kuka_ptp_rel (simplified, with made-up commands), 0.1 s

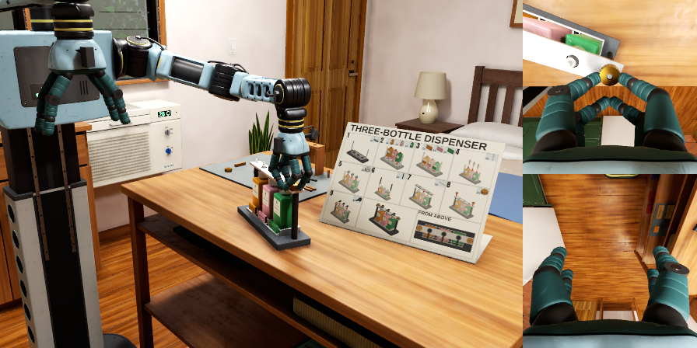R joints 115 21 -101 65 -69 98 133, 555 -126 383, 0 0 -100, 0 100 0, 112, tips 19 -66 131, 19 66 131, -19 66 131, -19 -66 131. L joints 70 41 -63 60 -110 94 14, 590 344 169, 0 0 -100, 100 -1 0, 20, tips 18 18 131, 19 -18 131, -19 -6 127, -19 6 127. Torso joints 796. Base. Camera 1353 -445 548, -70 64 -31, 67 74 1

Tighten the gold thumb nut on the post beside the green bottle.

R: PTP_REL {A1 -0.03, A2 -0.05, A3 -0.01, A4 -0.12, A5 -0.01, A6 0.01, A7 -0.07}
L: PTP_REL {A1 0.01, A2 1.06, A3 -0.60, A4 1.07, A5 0.73, A6 -0.26, A7 -11.77}
L: GRIP(4.8)
